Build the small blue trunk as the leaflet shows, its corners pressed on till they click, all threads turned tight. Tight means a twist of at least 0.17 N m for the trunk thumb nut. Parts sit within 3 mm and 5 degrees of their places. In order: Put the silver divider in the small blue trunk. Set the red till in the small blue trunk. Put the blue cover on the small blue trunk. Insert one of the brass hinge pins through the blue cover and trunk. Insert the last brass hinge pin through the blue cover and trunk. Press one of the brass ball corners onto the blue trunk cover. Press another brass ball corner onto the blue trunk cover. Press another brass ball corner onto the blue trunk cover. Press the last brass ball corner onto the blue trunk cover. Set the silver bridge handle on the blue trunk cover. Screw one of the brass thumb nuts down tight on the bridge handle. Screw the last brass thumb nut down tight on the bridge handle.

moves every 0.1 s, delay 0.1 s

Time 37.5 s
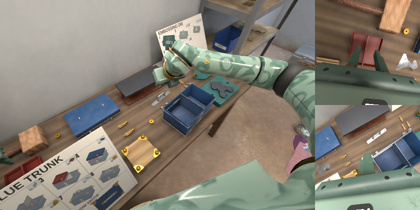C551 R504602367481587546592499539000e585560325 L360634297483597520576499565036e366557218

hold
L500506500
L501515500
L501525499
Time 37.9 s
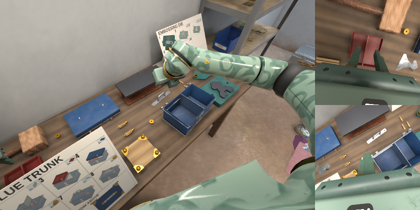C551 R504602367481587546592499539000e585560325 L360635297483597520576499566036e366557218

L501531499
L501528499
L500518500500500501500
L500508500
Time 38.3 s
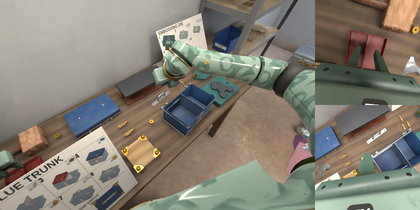C551 R504602367481587546592499539000e585560325 L361647297484597520576499566036e369563220

L501502500
hold
hold
L500505500
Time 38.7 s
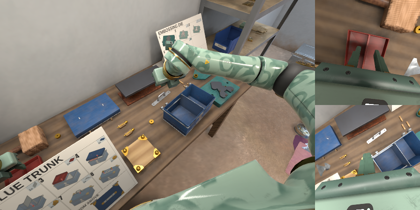C551 R504602367481587546592499539000e585560325 L361649297483597520575500566036e369564221

L499512501500499500500
L499516501
L500518500499499500500
L500517500
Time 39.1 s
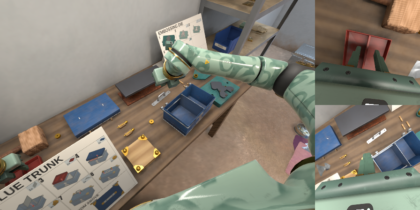C551 R504602367481587546592499539000e585560325 L360655298483597519575500566036e370567222

L500515500
L500511500
L501508500
hold
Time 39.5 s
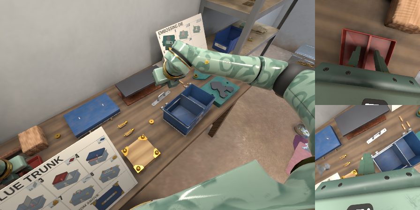C551 R504602367481587546592499539000e585560325 L360661298483597519574500567036e372571225

hold
hold
L500499499500500500464
hold
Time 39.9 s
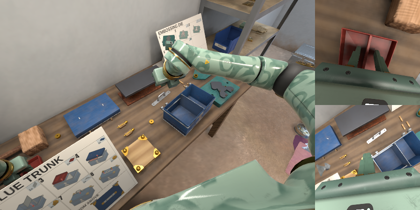C551 R504602367481587546592499539000e585560325 L360661298483597519574500567035e373571225

L500500500
L500500500
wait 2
L500495500
L500488500
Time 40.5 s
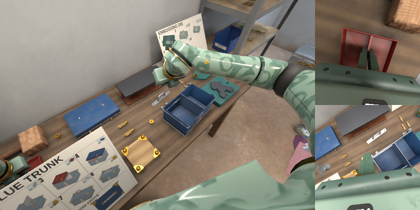C551 R504602367481587546592499539000e585560325 L360661298483597519575500567005e373571225

L500479500
L500471500
L500460500
L500452500
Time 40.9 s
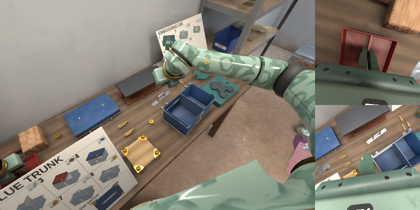C551 R504602367481587546592499539000e585560325 L360653298483597519574500567005e370567223

L500452500
L500458500
L500470500
L500482500
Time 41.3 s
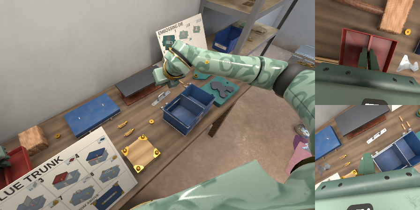C551 R504602367481587546592499539000e585560325 L360634298483597519575500567005e366557219

L500492500
L500497500
hold
hold
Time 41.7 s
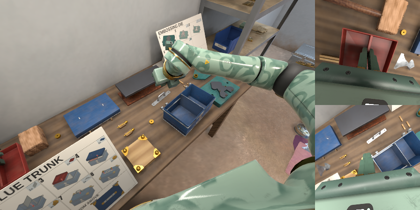C551 R504602367481587546592499539000e585560325 L360629298483597519575500567005e366555218

B500498500
B502492500
B504484500
B507476500
B509468500
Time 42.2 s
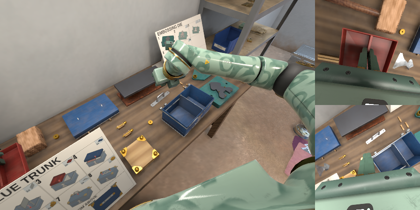C551 R505602367481587546592499539000e586560325 L361629298483597519575500567005e367555218

B510460501
B512454501
B514449500
B515443500
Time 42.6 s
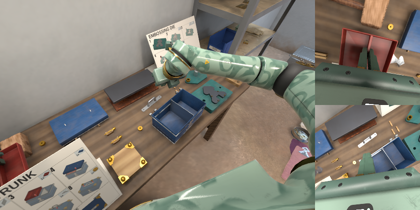C551 R505602367481587546592499539000e586560325 L360629298483597519575500567005e366555218

B516438501
B517436501
B518433501
B518432501
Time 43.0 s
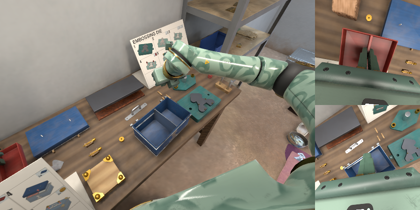C551 R504602367481587546592499539000e585560325 L360629298483597519575500567005e366555218

B518432500
B517434500
B517435501
B516439501
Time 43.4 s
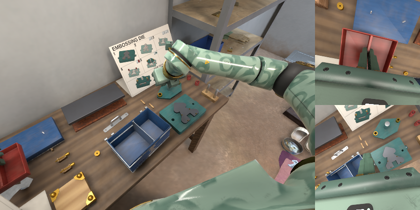C551 R504602367481587546592499539000e585560325 L360629298483597519575500567005e366555218

B515442500
B514446500
B513453501
B511459501
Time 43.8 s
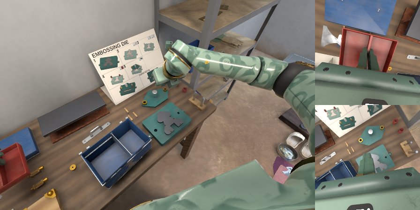C551 R504602367481587546592500539000e585560325 L360629298483597519575500567005e365555218

B509466500
B506475500
B504483500
B503491500
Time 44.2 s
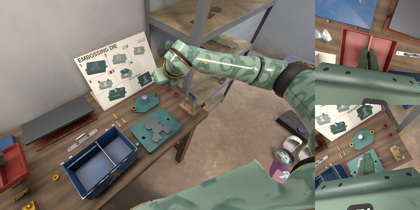C551 R504602367480587546592500539000e585560324 L360629298483597519575501567005e365555217

hold
hold
hold
hold
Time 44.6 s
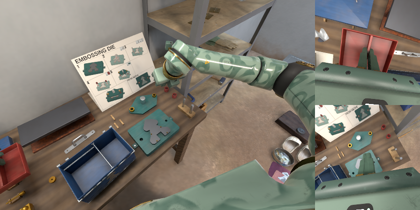C551 R504602367481587546592499539000e585560325 L360629298483597519575500567005e366555218

hold
hold
hold
hold
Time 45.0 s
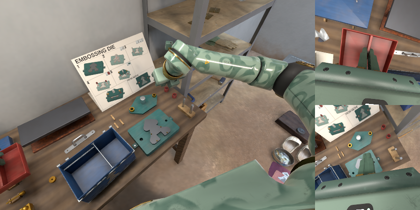C551 R504602367481587546592499539000e585560325 L360629298483597519575500567005e366555218

hold
hold
L503499501
L515500506500499500500
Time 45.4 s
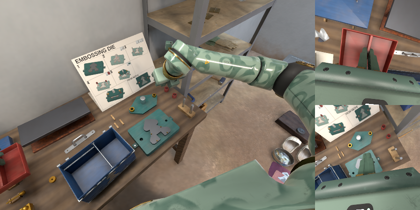C551 R504602367481587546592499539000e585560325 L360629298483597519575500567005e366555218

L537499515e503507519
L561496524500498500500e504506533
L579491528500497500500e507504546
L589486524e512500555
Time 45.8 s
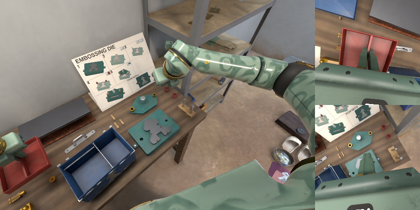C551 R504602367481587546592499539000e585560325 L380628306482597519573500569005e367557226

L594480516500498499500e516493560
L590476505501498499500e520485561
L580475494500498500500e521478556
L563477486500498500500e520476545
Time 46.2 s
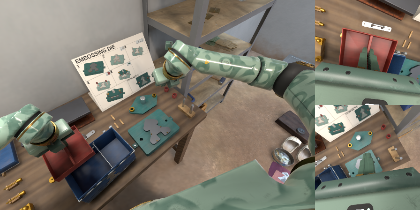C551 R504602367481587546592499539000e585560325 L419620311481596519571500571005e374555251

L543482484500498499500e516479531
L523489487499498499500e509486517
L509495493e503494506
Le500498501
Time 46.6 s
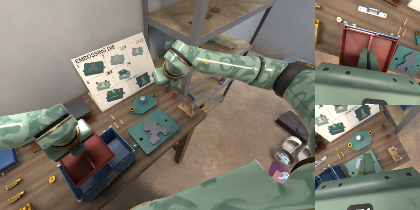C551 R504602367481587546592499539000e585560325 L435613305481596519569500573005e381546266

hold
hold
L500504500
L500510499
L500520499
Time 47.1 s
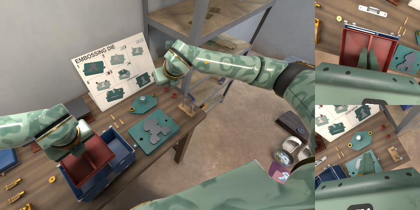C551 R504602367481587546592499539000e585560325 L435614305481596518568500573005e381546266

L500529499e504509502
L500534499e506511503
L500531499e505511502
L501523498e505507503
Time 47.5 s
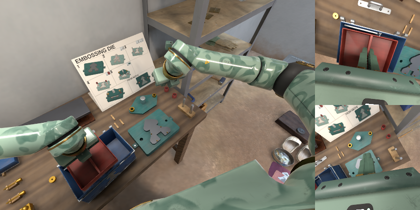C551 R504602367481587546592499539000e585560325 L435626305481596518568500573005e383551267

L500513499e503502503
L500506500e501500501
hold
hold
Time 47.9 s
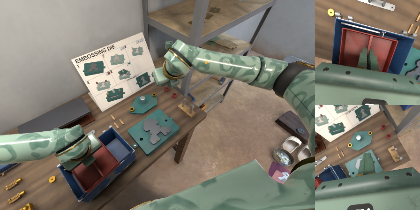C551 R504602367481587546592499539000e585560325 L435633305481596518568500573005e384553268

hold
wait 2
L500498499
hold
hold
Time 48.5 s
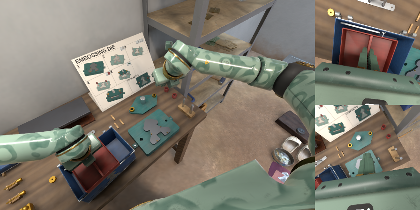C551 R504602367481587546592499539000e585560325 L435633305481596518569500573005e384553268

hold
L494499497
L487499495500500499500
L482499493
L481499492500501498500
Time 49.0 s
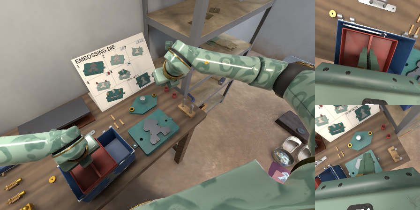C551 R504602367481587546592500539000e585560325 L432633304482597518569499573005e382553265

L487501495499501498500
L495504498497500497500
L500505499
L501505499
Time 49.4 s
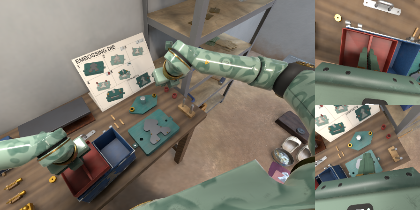C551 R504602367481587546592499539000e585560325 L427634302485597517569498572005e378552259

L499504499
L498503499
hold
L499501500
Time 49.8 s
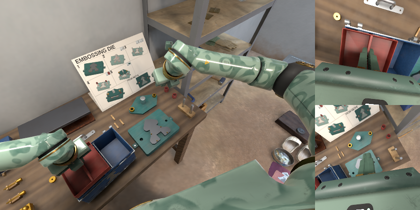C551 R504602367481587546592499539000e585560325 L427636302485598516569498572005e378553259

L499503499
L499505499
L500508499
L500510499501500501500
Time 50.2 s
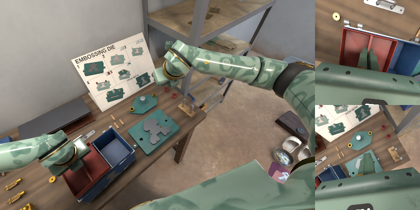C551 R504602367481587546592500539000e585560325 L426638302486598516569498572005e378554258

L501510499502500502500
L501510499502500502500
L501508499501500502500
L501506499
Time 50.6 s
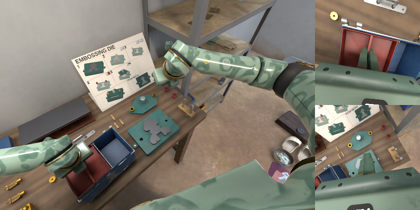C551 R504602367481587546592499539000e585560325 L426642302483597518569498572005e379557259

L501503499
hold
hold
L501500499500500500523
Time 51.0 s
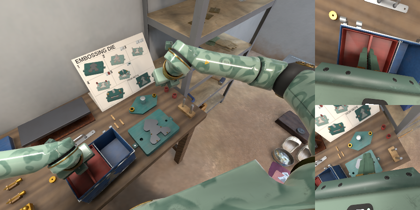C551 R504602367481587546592499539000e585560325 L426644302482597519569499572005e380558259

hold
hold
L500499500
L499498500
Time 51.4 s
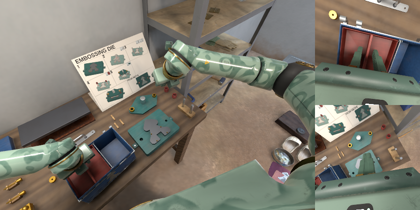C551 R504602367481587546592499539000e585560325 L427644302482597518569499572028e380559260

L500493500
L500486500
L498480500
L494477501e492482498
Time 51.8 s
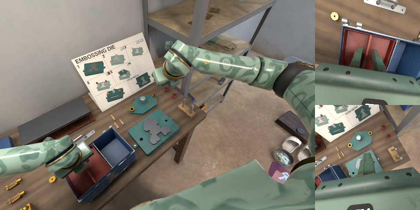C551 R504602367481587546592499539000e585560325 L426640302482597519569499572028e379557259

L481477503502501501500
L466479504503501503500
L452487505503501504500
L442495507503501504500
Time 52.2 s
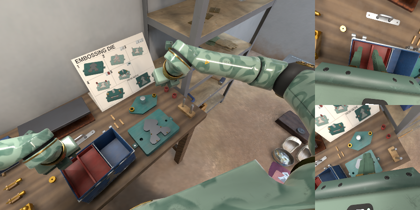C551 R504602367481587546592500539000e585560325 L416631303480596522570498571028e374549255

L437499508504502504500
L437499507504502505500e488492470
L437499507504501505500e491492475
L437499508504501505500e493494477
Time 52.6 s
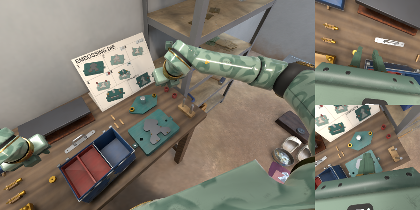C551 R504602367481587546592500539000e585560325 L389630307475593527572499570028e367545241

L438500507504502504500e495497480
L437499507505502504500e496498483
L438499508505502505500e498501490
L438500508504502505500e499501494
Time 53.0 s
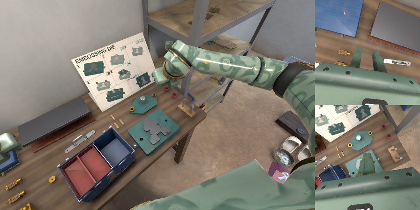C551 R504602367481587546592499539000e585560325 L361630310470589534574499568028e365543232

L439504508504501505500e501505500
L443510508505501504500e503509505
L451519506505502504500e505513512
L461525505504502504500e507519517
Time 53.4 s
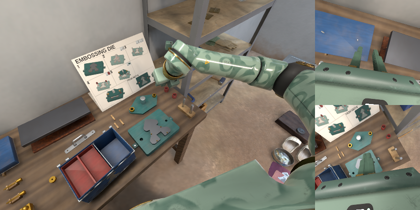C551 R504602367481587546592499539000e585560325 L335633314465585540575499566028e365545232

L474522504503501503500
L485515503502500502500
L494507501
hold
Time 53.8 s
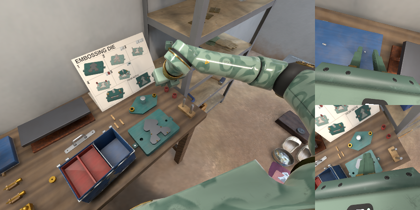C551 R504602367481587546592499539000e585560325 L325641315463582544576500565028e368552238

hold
hold
hold
L501501500
L501501500
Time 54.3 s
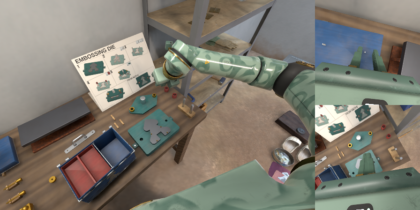C551 R504602367481587546592499539000e585560325 L325641315463582544576500565028e368553238

hold
hold
L499504500
L498509501
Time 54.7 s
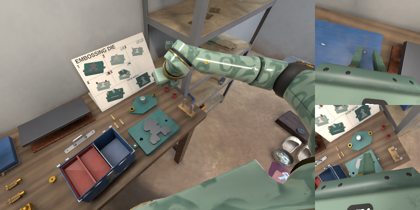C551 R504602367481587546592499539000e585560325 L325642315463582544576500565028e368553238

L497514501501500500500
L497516501
L498516500
L500514499
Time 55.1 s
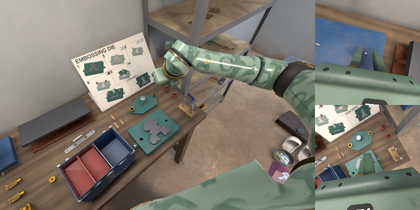C551 R504602367481587546592499539000e585560325 L324648316463582544576499565028e370557241

L500509500
L500505500
L500502500
hold
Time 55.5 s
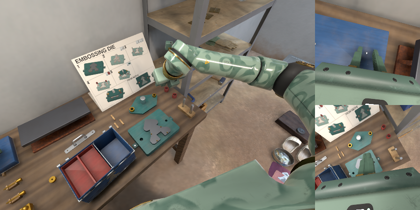C551 R504602367481587546592499539000e585560325 L324652316463582544576499565028e373561244

hold
L500500499500499500472
hold
hold
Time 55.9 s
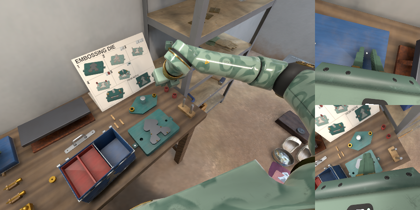C551 R504602367481587546592499539000e585560325 L323652316462582544575499566005e373561244

hold
hold
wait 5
L500493499
L500485499
